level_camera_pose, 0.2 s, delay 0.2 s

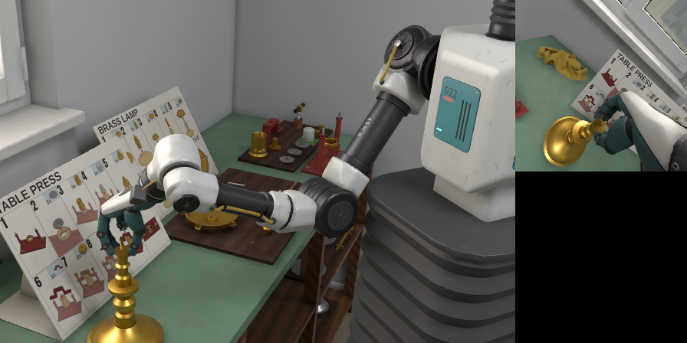R -218 624 994, -1 100 0, -94 -1 34, 20, tips 9 30 123, 25 65 125, 5 65 125, -10 41 57, -22 42 51. Base. Camera 834, 2 41 91, 100 -5 0
R445656498499600500406499534020t500500500i500500500m500500500r500500500l500500500 B500500500

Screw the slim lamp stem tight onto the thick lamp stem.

R445656499500600500408500539005t511530488i497487496m500485494r500502499
